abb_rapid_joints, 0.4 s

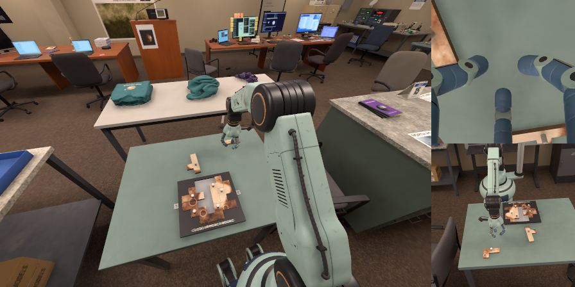R joints 11 36 81 3 54 -144, 549 -111 74, 0 1 -100, -66 75 1, 34, tips 0 -25 147, 21 12 147, -21 12 147. Torso joints 253. Base. Camera 49 180 663, 65 -26 -71, -37 -93 0
MoveAbsJ [11.3,35.7,81.4,2.6,54.4,-144.2], vmax, fine, tool0;
g_MoveTo 33.6;
Set_thumb [0.0,-24.9,146.9];
Set_index [21.4,12.4,146.7];
Set_middle [-21.5,12.5,146.6];
Set_torso [252.8];
Set_base [0.0,0.0,0.0];

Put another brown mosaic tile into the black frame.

MoveAbsJ [14.0,48.3,58.4,2.7,64.3,-145.2], vmax, fine, tool0;
g_MoveTo 33.8;
Set_thumb [0.0,-25.0,146.9];
Set_index [21.7,12.1,146.8];
Set_middle [-21.6,12.6,146.5];
Set_base [0.0,0.1,0.0];
